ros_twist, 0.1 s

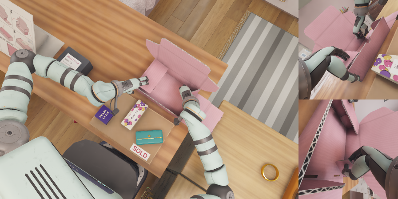R 557 -136 34, 37 -18 -91, 60 79 8, 0, tips 15 30 91, 16 42 92, 5 38 52. L 461 49 68, 32 -17 -93, -81 45 -36, 61, tips 13 -3 105, 18 -76 105, 3 -77 105. Base. Camera 227 -119 976, 23 11 -97, 53 -85 2

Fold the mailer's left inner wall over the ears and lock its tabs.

right_twist: {linear: {x: 0.000, y: 0.000, z: 0.000}, angular: {x: 0.00, y: 0.00, z: 0.00}}
right_gripper: {position: 0.000}
right_thumb: {thumb_x: 0.000, thumb_y: 0.000, thumb_z: 0.000}
right_index: {index_x: 0.000, index_y: 0.000, index_z: 0.000}
right_middle: {middle_x: 0.000, middle_y: 0.000, middle_z: 0.000}
left_twist: {linear: {x: 0.019, y: 0.022, z: -0.002}, angular: {x: 0.00, y: -0.03, z: -0.64}}
left_gripper: {position: 0.064}
left_thumb: {thumb_x: 0.000, thumb_y: 0.000, thumb_z: 0.000}
left_index: {index_x: 0.000, index_y: 0.000, index_z: 0.000}
left_middle: {middle_x: 0.001, middle_y: 0.010, middle_z: -0.002}
cmd_vel: {linear: {x: 0.000, y: 0.000}, angular: {z: 0.00}}
